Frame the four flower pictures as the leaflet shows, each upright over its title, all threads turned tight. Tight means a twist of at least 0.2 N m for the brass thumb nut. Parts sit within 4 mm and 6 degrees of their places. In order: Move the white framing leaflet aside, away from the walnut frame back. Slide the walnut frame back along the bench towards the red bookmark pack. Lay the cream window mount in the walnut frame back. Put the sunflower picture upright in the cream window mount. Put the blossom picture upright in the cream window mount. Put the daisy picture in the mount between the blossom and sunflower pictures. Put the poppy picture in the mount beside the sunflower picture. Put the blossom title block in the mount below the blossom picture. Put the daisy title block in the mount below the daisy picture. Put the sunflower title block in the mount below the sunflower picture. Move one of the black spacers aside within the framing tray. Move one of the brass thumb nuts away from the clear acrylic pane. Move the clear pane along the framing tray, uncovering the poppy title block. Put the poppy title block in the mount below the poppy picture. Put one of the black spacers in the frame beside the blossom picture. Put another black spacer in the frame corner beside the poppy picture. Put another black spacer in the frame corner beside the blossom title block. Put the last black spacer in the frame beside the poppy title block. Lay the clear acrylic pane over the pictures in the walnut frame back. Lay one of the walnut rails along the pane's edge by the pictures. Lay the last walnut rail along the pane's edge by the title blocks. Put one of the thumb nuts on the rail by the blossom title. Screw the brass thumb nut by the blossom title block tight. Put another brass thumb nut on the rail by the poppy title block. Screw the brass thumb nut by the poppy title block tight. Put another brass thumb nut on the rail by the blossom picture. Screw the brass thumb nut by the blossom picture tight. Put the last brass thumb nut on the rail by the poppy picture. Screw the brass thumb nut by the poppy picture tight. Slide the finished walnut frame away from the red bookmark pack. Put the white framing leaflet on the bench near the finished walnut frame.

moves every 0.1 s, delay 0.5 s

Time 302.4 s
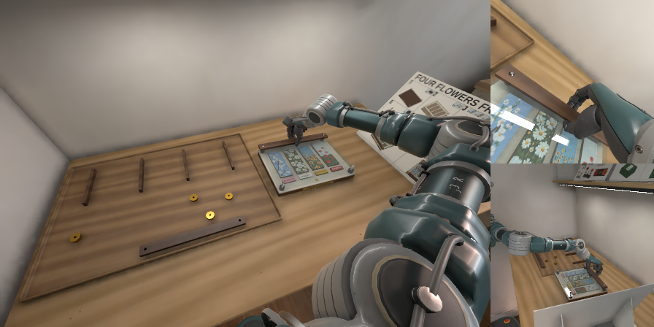C547 R552624401507600502474500596026t515526624i524567625m507567625r490543556l478542551e598555308 E462546

R499498498
R500492499500500502500
R500485499500500504500r500500501l500500501
R500482499499500505500t500502500r500498503l500499504
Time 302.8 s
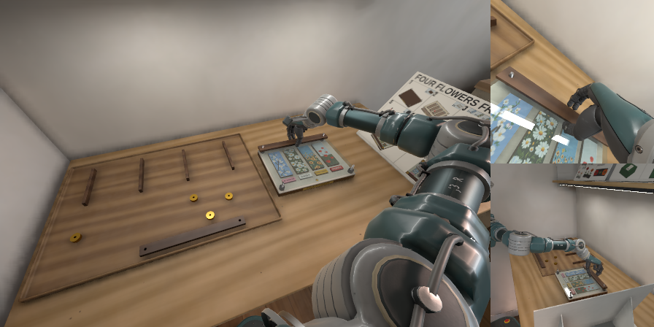C547 R552624401507600501474500596032t515523624i523570625m507570625r490543556l478542551e598555308 E462546

R500483499499500504500m500501500r500497504l500499503
R500489499r500498506l501498505
R500495498500500501500t500501500r500500504l500500503
R500499498r500500502l500500503
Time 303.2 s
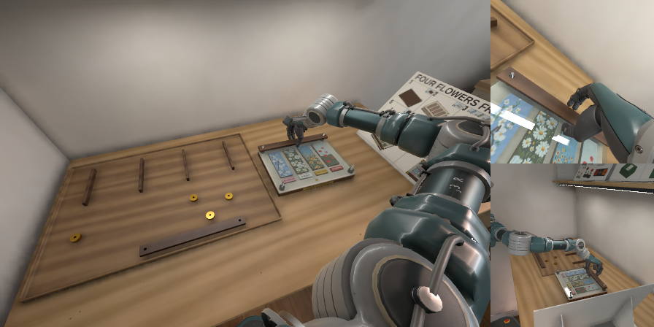C547 R552624401507600501474500596036t515520624i523571625m507571625r490543556l478542551e598555307 E462546

Rr500500502
Rr500500502
Rr500500502l501500501
R496496495500496500500r500500502
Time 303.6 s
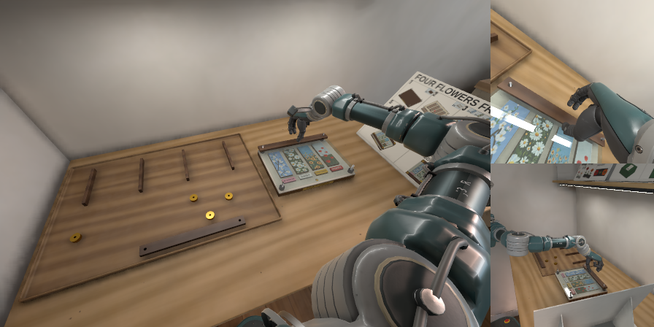C547 R552617401500600500474500596035t515521624i523571625m507571625r490540560l478541554e599555306 E462546

R489489488500489500500
R481485479500481500500t500498500i500503500m500503500l500499501
R473486470500472500500
R468490464500466500500
